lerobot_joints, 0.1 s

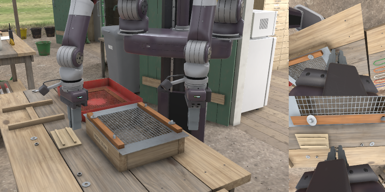R joints 7 45 36 70 0 28 -152, 502 -241 104, 2 -1 -100, 57 82 1, 12. L joints -8 39 29 92 0 19 114, 449 134 130, 1 0 -100, 96 27 1, 12. Torso joints 886. Base. Camera 1300 238 532, -90 -27 -34, -29 96 0
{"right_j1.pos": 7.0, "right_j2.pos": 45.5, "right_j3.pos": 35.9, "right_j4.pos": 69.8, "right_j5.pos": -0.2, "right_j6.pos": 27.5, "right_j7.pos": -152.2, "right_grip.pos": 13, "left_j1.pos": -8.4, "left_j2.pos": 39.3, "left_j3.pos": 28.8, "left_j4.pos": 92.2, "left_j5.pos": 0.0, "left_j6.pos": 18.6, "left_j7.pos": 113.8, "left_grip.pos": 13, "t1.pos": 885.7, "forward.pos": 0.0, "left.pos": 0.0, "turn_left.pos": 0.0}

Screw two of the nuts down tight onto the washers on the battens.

{"right_j1.pos": 6.7, "right_j2.pos": 34.1, "right_j3.pos": 42.0, "right_j4.pos": 81.9, "right_j5.pos": 0.5, "right_j6.pos": 21.4, "right_j7.pos": -158.5, "right_grip.pos": 0, "left_j1.pos": -14.8, "left_j2.pos": 34.8, "left_j3.pos": 31.8, "left_j4.pos": 98.6, "left_j5.pos": 0.2, "left_j6.pos": 14.2, "left_j7.pos": 136.5, "left_grip.pos": 0, "t1.pos": 885.7, "forward.pos": 0.1, "left.pos": 0.1, "turn_left.pos": 0.0}
